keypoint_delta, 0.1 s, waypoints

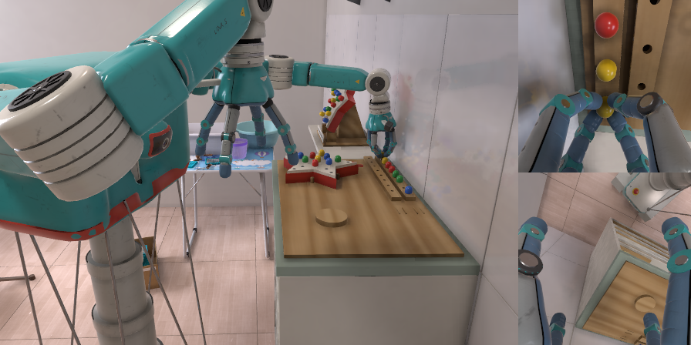R -24 189 579, 0 100 0, 33 0 94, 126, tips 0 -73 123, 72 0 123, 0 72 123, -72 0 123. L 362 393 1182, 14 99 0, -71 10 -70, 12, tips 0 13 123, 12 0 123, 0 -12 123, -13 0 123. Base. Camera 436, -1 36 93, 100 2 0

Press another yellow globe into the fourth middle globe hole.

R499500501502500499500499500 L493471497508499508491501491t500488493i481500488m500519488r520500488 B501500500
